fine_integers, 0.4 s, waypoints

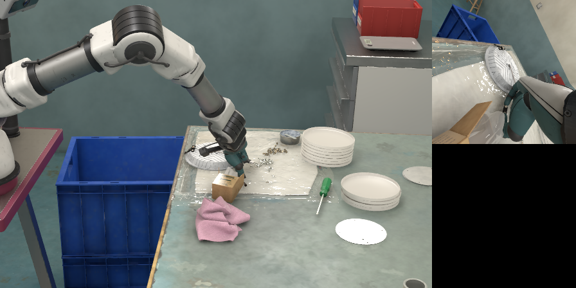R 872 199 1, 36 8 -93, -22 97 0, 9, tips 17 29 106, 18 63 108, 7 44 71, -10 40 63. Camera 893 -1575 869, -5 91 -40, 100 6 2
87241,19935,65,-3102,27429,617,922,1716,2924,10645,1770,6318,10763,666,4374,7135,-1017,3992,6314

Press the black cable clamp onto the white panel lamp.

87217,19926,2653,-3295,27387,647,563,1716,3024,10545,1768,6039,10664,667,4378,6736,-1017,4097,5999
